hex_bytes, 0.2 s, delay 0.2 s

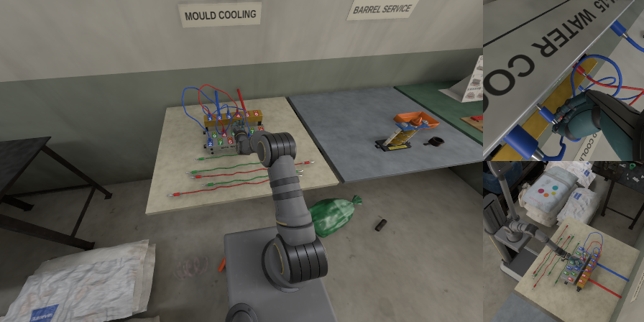R 3 565 719, 46 8 89, -89 -1 46, 1, tips 13 31 105, 22 45 105, 5 45 106. Base. Head -9 52. Camera 675, 0 78 62, 100 0 0

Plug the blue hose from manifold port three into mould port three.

808801803800800800FFF800800800800800800800800800800800800800800
